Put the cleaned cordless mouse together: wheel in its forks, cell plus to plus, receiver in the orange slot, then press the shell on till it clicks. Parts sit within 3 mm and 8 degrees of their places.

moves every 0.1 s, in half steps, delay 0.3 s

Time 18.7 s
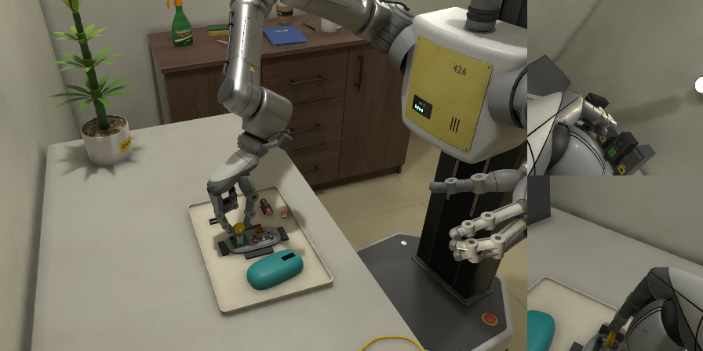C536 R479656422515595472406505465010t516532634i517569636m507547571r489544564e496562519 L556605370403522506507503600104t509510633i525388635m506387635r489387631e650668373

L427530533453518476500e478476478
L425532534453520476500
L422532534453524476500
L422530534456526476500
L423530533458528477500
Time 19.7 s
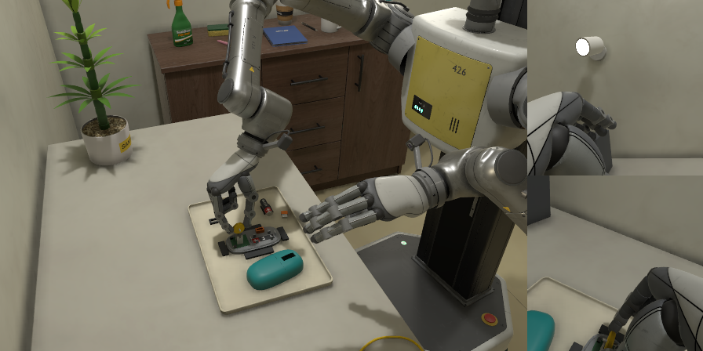C536 R479657422515595472406504465010t516532634i517569636m507547571r489544564e496562520 L516624385425566505556560557104t509510633i525388635m506387635r489387631e636649360

L426528532470538477500
L432524529475534481500e428464500
L442522526479530481500e432474505
L455516520484526484500
L467508517489520491500
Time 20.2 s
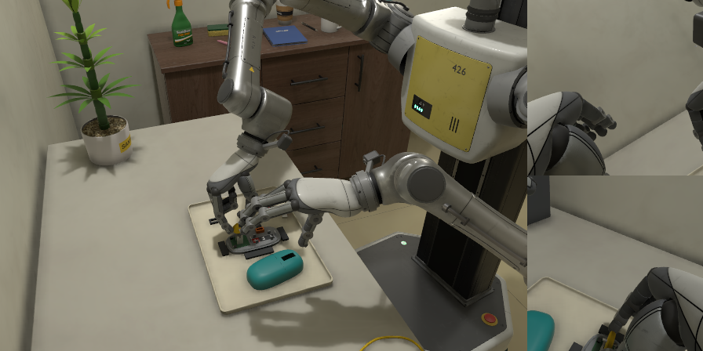C536 R479657422515595472406504465010t516532634i517569636m507547571r489544564e496562519 L497633393442581504580557518104t509510633i525388635m506387635r489387631e619635356

L483504511
L495500504498504499500
hold
L501496503
hold
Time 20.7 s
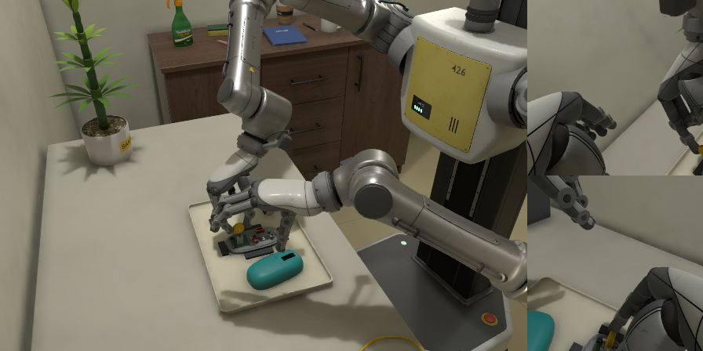C536 R479657422515595472407505465010t516532634i517569636m507547571r489544564e496562520 L486638397453588503588547494104t509510633i525388635m506387635r489387631e607630357

hold
L502496504
L501496506
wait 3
R501504503499508502500
R501512503499514502500
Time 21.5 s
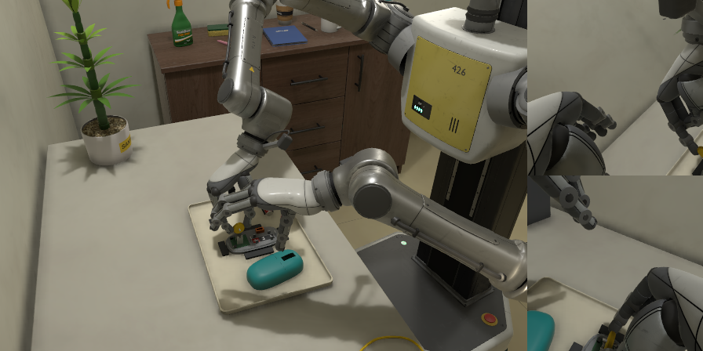C536 R479657422515595472407505465010t516532634i517569636m507547571r489544564e496562520 L486638397453588503588547494104t509510633i525388635m506387635r489387631e607630357

R502516504
R502518504
R501516503
R501510503
R501504503
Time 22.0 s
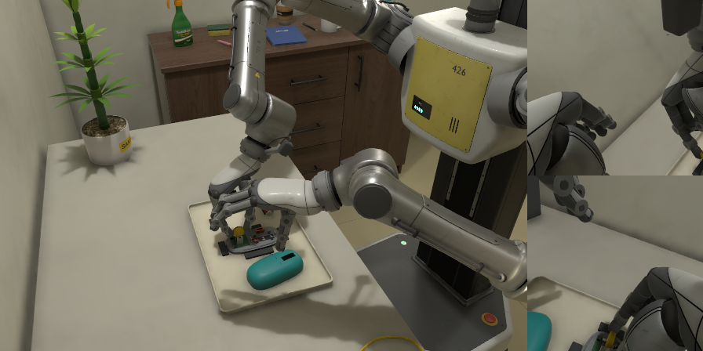C536 R479659422513595471404504471010t516532634i517569636m507547571r489544564e496562517 L486638397453588503588547494104t509510633i525388635m506387635r489387631e607630357

hold
hold
hold
Rt500504499i500497499 L516496491499496497500
Rt500501500i500501500 L534496477499494494500
Rt500499500 L552496465498492492500
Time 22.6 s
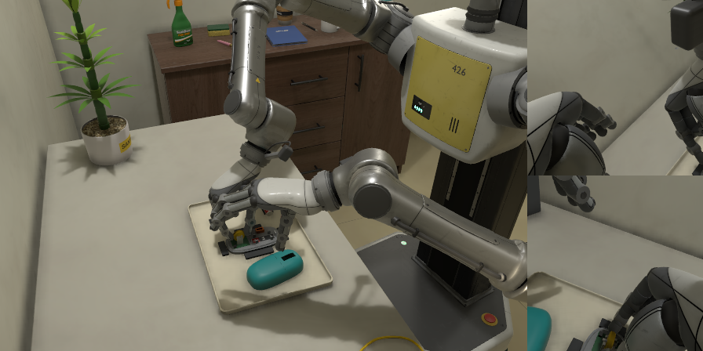C536 R478662422513595471405504471010t516532634i517569636m507547571r489544564e496564516 L486638397453588503588547494104t509510633i525388635m506387635r489387631e607630357

L561498456498492489500
L569498450496490488500
R501496506t500499500i500501500 L573496445496488485500
R507484512t500496500i500504500 L576496445496488485500
R515472524t499493500i500508500m500500502r500499503e507474514 L576498445496488488500e569470493
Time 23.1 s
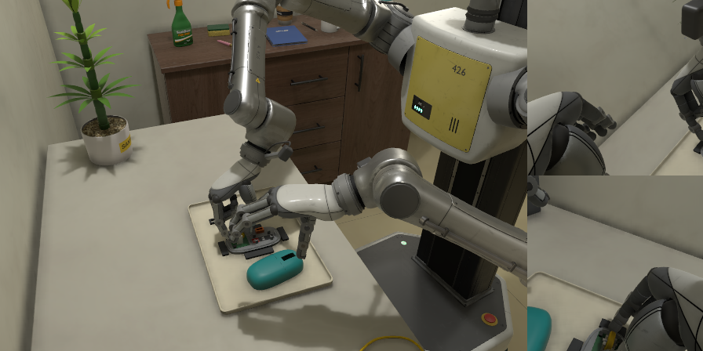C536 R479662422513595471405504471012t515531634i517570636m507547571r489544564e496564516 L497638390458591500591542498104t509510633i525388635m506387635r489387631e616626354

R530474552499500502500m500501504r500499505 L573496448496490488500e567472497
R544482578501498503500t500502500i499498500m500499506r500499505 L568496449496490488500
R550486591501498503500m500500506r500500504 L557496458495490489500
R550488591501498503500m500499504 L546498468497492491500
R546492582501498503500i500498499 L536498476497494493500
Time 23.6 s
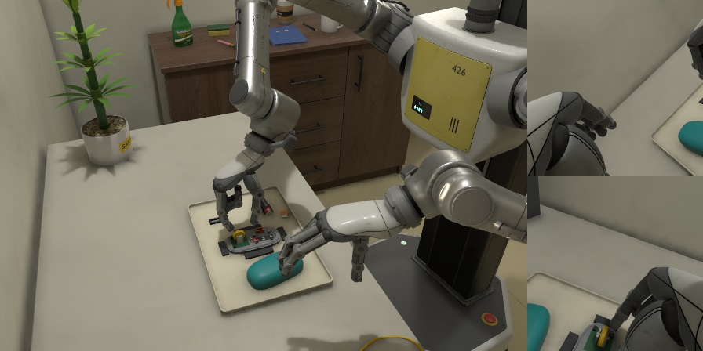C536 R480658426512595471404503471020t514526634i517576636m507547572r489544566e498558520 L515638375468594493594532506104t509510633i525388635m506387635r489387631e636616351

R541496568502498501500m500500502 L525498481498496496500
R530504552502498501500 L514500490
R520510535
R509508518 L501498503498500499500
hold
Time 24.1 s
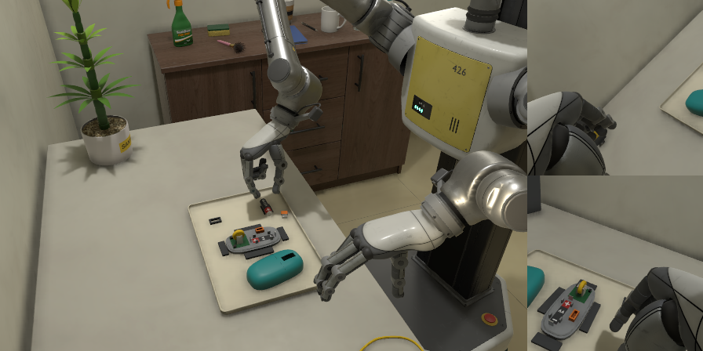C536 R494655449510595470405500469014t515529634i516572635m507547579r489543571e498550535 L529637364476596488596525512104t509510633i525388635m506387635r489387631e648609352

hold
hold
hold
hold
hold
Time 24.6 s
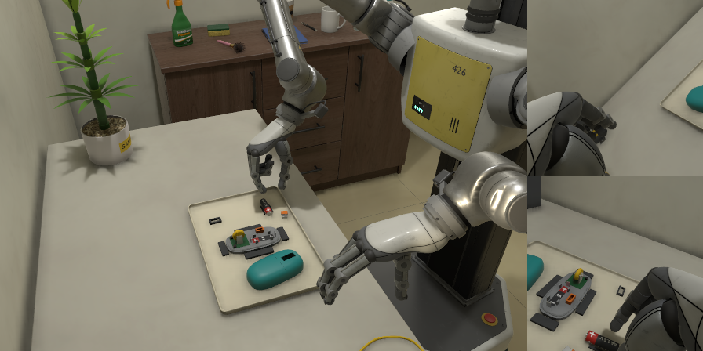C536 R496657454510595471405500468014t515529634i516572635m507547580r489543571e498550538 L530638364477597488596524512104t509510633i525388635m506387635r489387631e648608352

hold
R492512494e497508483
R483526486
R481536485500498500500
R487538491
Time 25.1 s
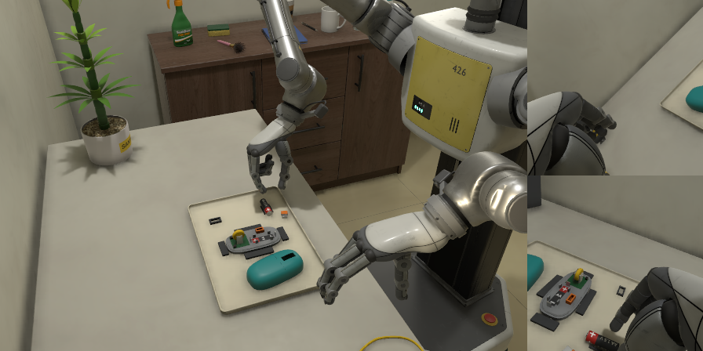C536 R496657454510595471405500468014t515529634i516572635m507547580r489543571e498550538 L530638364477597488596524512104t509510633i525388635m506387635r489387631e648608352

R494532498
R500522500
R502512501
hold
hold
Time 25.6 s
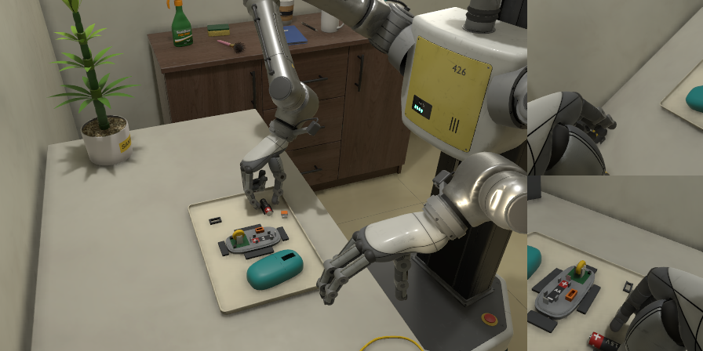C536 R493666451510595471405501468014t515529634i516572635m507547580r489543571e494557533 L529638364477597488596524512104t509510633i525388635m506387635r489387631e648608352

Rt500502500i500499500
Rt501505500i500496500
hold
Rt501506500i500496500
Rt501507499i500496500
